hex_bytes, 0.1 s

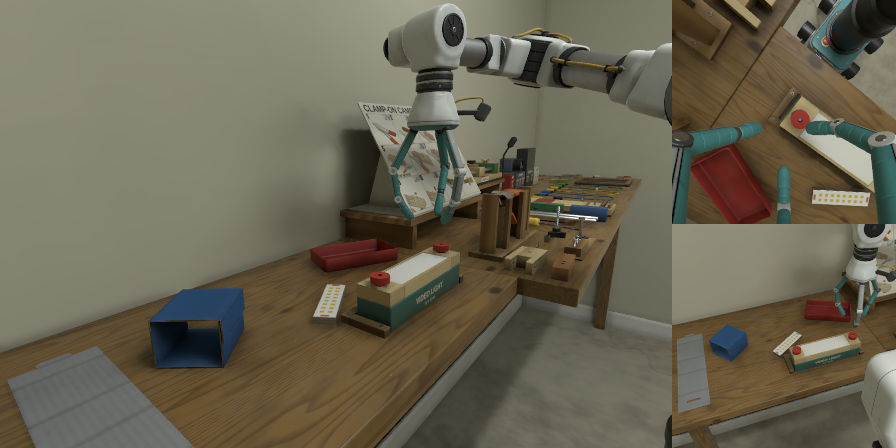R 165 134 643, 0 100 0, -57 0 -82, 58, tips 0 -35 200, 31 17 200, -31 17 200. Camera 256, -1 22 97, 100 3 0

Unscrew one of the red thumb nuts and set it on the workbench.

82B811825800800800AAA800800800800800800800800800
